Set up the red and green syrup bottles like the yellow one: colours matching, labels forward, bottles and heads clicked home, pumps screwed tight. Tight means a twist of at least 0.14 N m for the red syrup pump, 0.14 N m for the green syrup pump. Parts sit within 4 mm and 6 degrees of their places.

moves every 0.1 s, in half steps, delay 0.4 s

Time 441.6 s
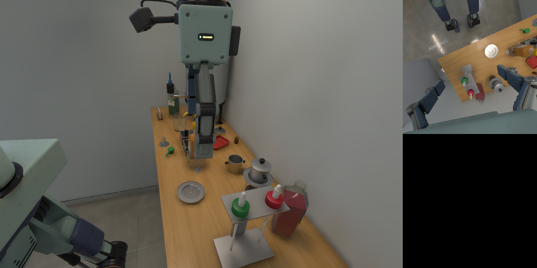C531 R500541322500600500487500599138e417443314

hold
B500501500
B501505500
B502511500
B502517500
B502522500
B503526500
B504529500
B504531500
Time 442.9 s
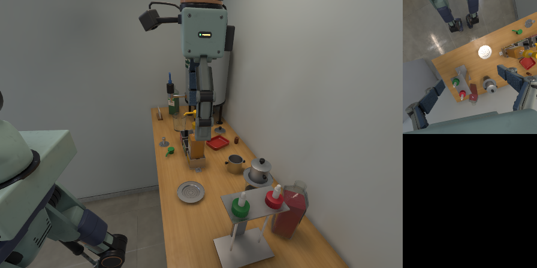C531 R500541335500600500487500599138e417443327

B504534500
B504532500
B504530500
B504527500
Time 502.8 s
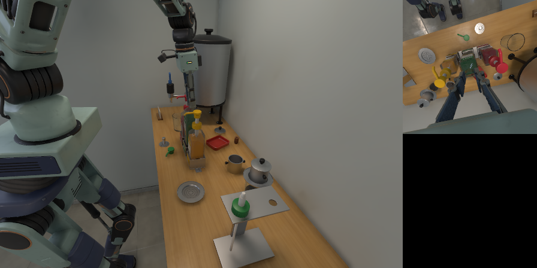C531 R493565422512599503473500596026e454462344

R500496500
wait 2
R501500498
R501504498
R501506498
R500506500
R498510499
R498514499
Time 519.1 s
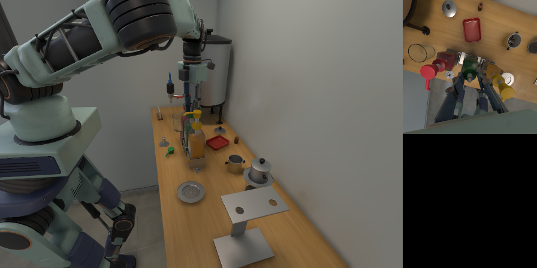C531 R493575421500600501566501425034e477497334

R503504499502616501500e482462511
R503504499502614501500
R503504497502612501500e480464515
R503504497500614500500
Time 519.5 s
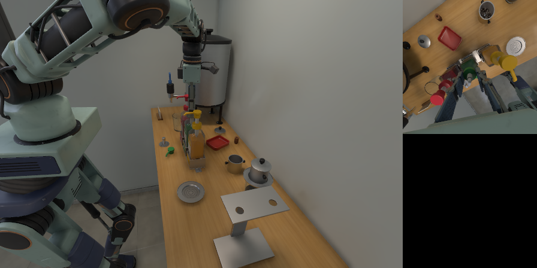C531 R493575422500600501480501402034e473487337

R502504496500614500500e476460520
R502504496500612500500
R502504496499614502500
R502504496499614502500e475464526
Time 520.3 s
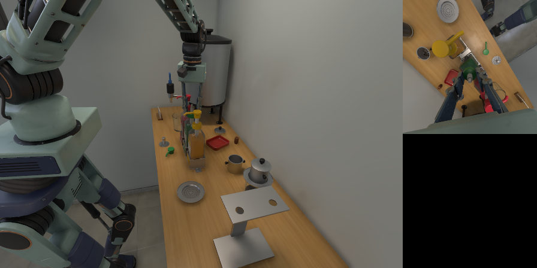C531 R493575422500600501405500532034e463470346

R502502496501612503500
R502502496501614503500e475476530
R502502496500614500500
R502502496500612500500e478482529
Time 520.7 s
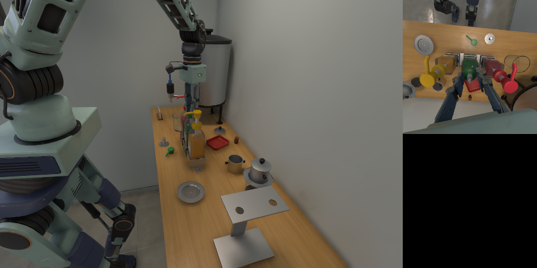C531 R493575422500600501459499591034e457463353

R502502496502612501500
R502502496502606501500
R503502497500570500500
R503502497500520500510
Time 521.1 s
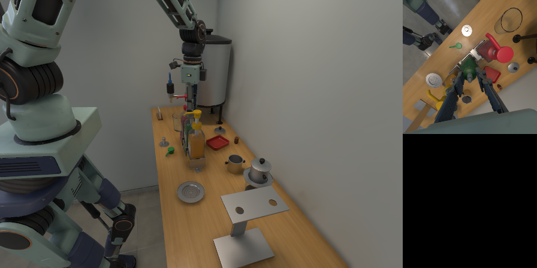C531 R493576422500600501531499595034e452459358

R503502499500460500500
R500500500500412500500e519514473
R498500499499392497500
R500500500501390498500e524520467
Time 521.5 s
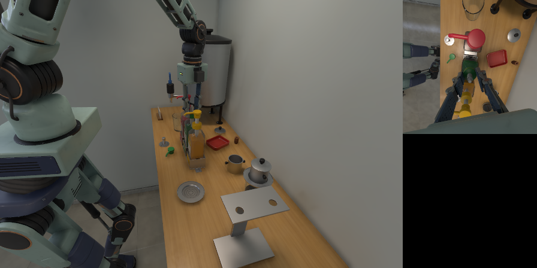C531 R494576421500600501579500561037e448456363

R499500502500390500500
R500502500500388500500e531526466
R500502500500390500500
R500500500500390500500e529530467
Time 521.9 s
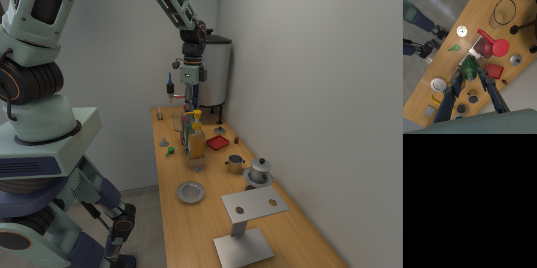C531 R493576421500600501518499598044e453459357

R500500500501388498500
R500500500501390498500e529534467
R500502500498390499500
R500502500498388499500e530540472
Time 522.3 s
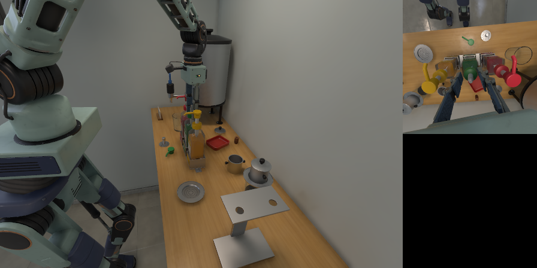C531 R494576421500600501447499585044e457464352

R499500502500388500500
R500500500500390500500
R499502502500390500500e525542479
R499502502500390500500
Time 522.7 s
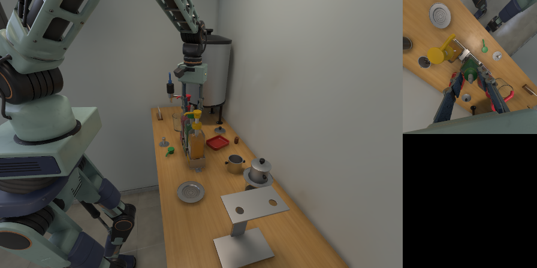C531 R494576421500600501400500507044e465473344

R500500500500390500500e523542480
R500500500501388498500
R500500500501390498500e517540486
R500500500500388500500
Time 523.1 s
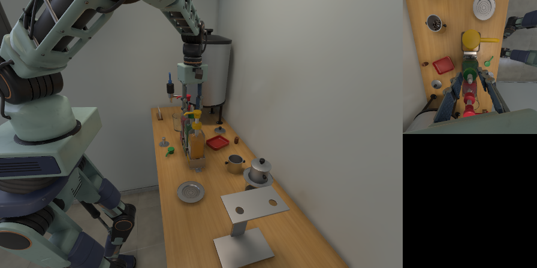C531 R494576421499600501428500431044e470482339

R500500500500388500500e518540491
R500502500501388498500
R500502500501390498500e514536493
R500500500498398499500
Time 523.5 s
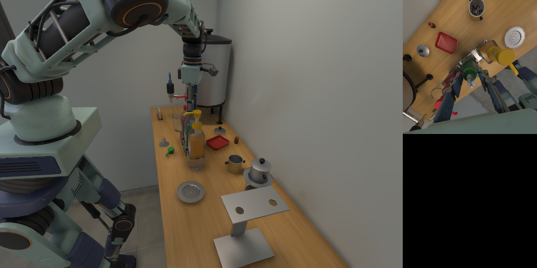C531 R494576421500600501492501400044e473488336

R499500502498436499500
R499500502500476500500
R498500499
hold
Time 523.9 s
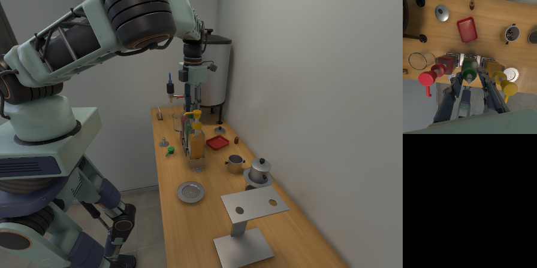C531 R494576421499600501574501433044e477498334

R500500500500500500485
Re503506499
R500500500500506500500
R500500500500546500500
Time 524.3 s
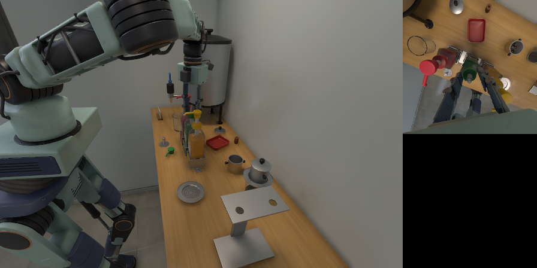C531 R494576421499600501581501442044e478499334

R501500498500588500500e489472504
R501500498500606500500
R501500498500612500492e487466509
R501500498499610502500
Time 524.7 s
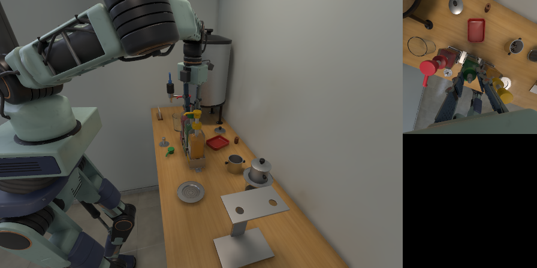C531 R493576421499600501572501431034e477498334

R501500498499612502500
R501500498500614500500e481460513
R501500498500612500500
R501500498499612502500e481462518
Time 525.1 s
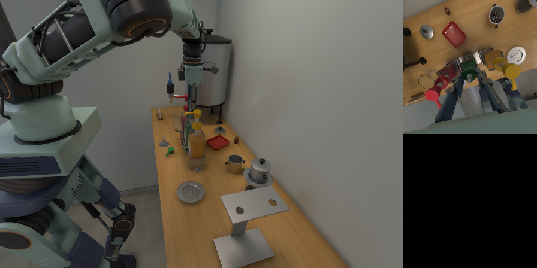C531 R493576422500600501500501400034e474491336

R501500498499612502500
R501500498499612502500e478460523
R501500498499610502500
R501500498499610502500e477464527
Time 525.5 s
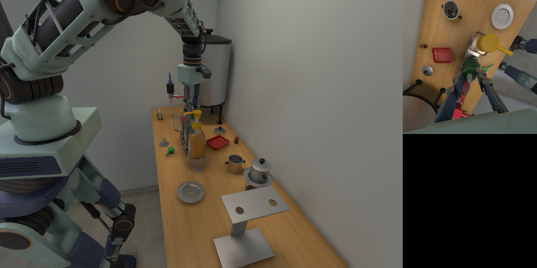C531 R493576422500600502425501434034e470482339

R501500498499612502500
R502500496498614504500
R502500496498612504500e477468531
R502500496499610502500
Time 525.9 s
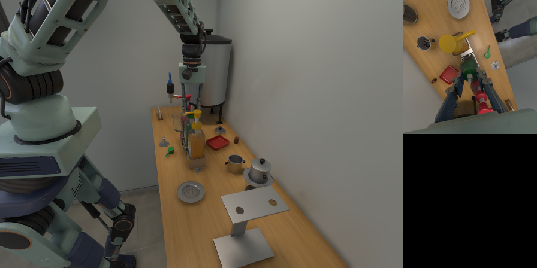C531 R493576422500600502400500500034e466475342

R502500496502612501500e473472529
R502500496502612501500
R502500496502614501500
R502500496500612500500e476478528
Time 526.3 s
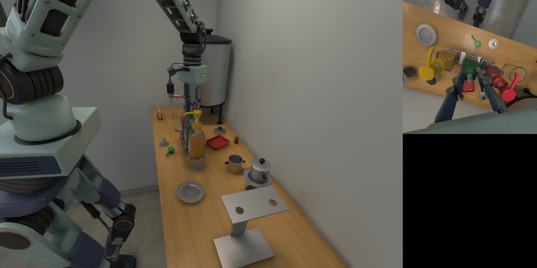C531 R493576422500600501442499581034e459465351

R502500496500612500500
R503500497502610501500
R503498497500604500500
R503498497500568500500
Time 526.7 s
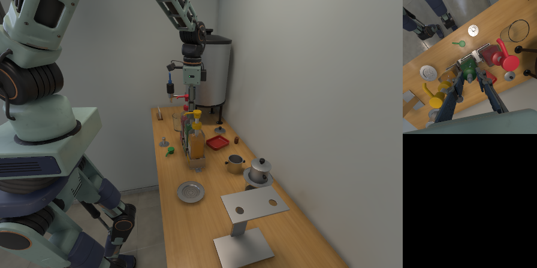C531 R493576422500600501512499599034e454461356

R503498497500518500510
R503498497498462499500e511506485
R503498497498420499500
R500502500500402500500
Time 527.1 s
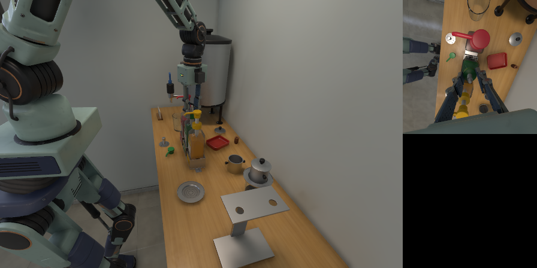C531 R493577422500600501579500561034e449457363

R497502501500398500500e522518471
R497500501500400500500
R500500500500400500500
R500502500500400500500e525524470
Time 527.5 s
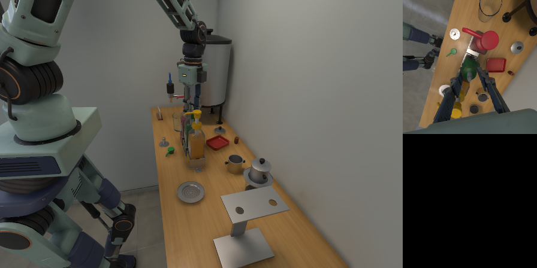C531 R494576421500600501543499590044e452459359

R499502502500400500500
R500500500500400500500e526528468
R500500500501400498500
R500500500501400498500e525532470
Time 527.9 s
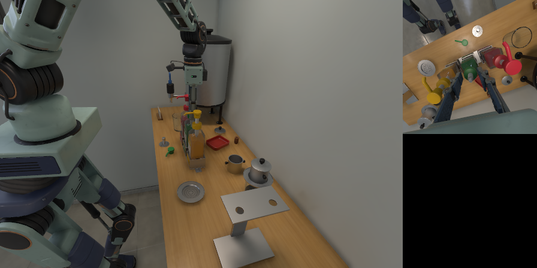C531 R494576421500600501469499595044e457463353

R500500500500402500500
R500502500500400500500
R499502502500408500485e523534480
R500500500500442500500
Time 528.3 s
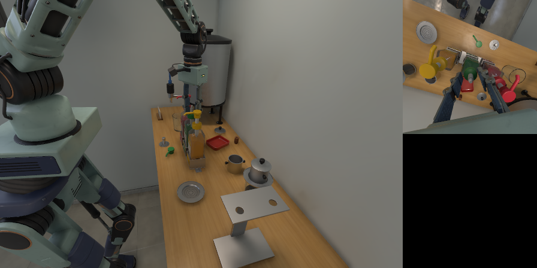C531 R494576421500600501413499549044e462469347

R500500500500486500500
R501500498498536499500
R501500498498578499500e483472518
R501500498500596500492
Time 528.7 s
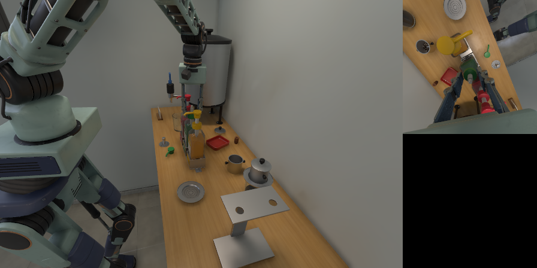C531 R493577421499600501401499489035e467476342

R503500499500600500500
R503500499500600500500e476468528
R503500499500600500500
R503500499500600500500
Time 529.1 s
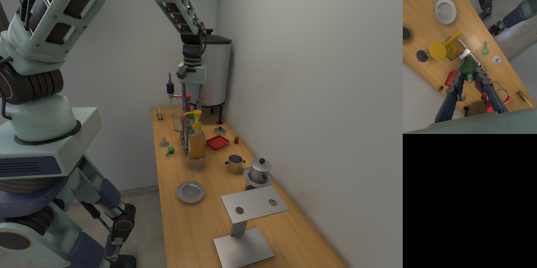C531 R493577421499600501406499533034e464471345

R503500499499600502490e476476528
R503500497499598502500
R503500497500600500500
R503500497500598500500e477478525
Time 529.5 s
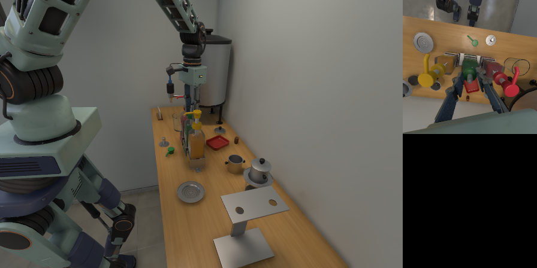C531 R493577422500600501453499588034e458464352

R503500497500596500500
R503498497500584500500
R503498497498566499500
R503498497498548499500e491494509
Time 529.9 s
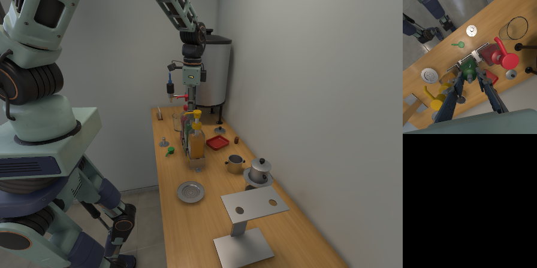C531 R493577422499600501524499597034e453460358

R503498497500532500500
R503498497500518500500
hold
hold
